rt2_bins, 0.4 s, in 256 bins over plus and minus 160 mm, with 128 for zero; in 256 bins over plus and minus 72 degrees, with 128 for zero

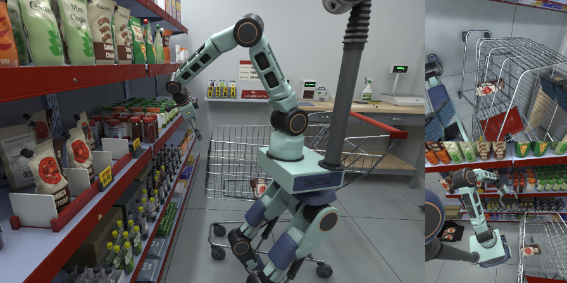R 332 -304 1001, -41 -39 -83, 6 -91 40, 138. Base. Camera 546 798 1317, -24 -92 -32, -97 25 2

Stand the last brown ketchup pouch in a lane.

0 46 91 116 136 111 77 0 128 128 128
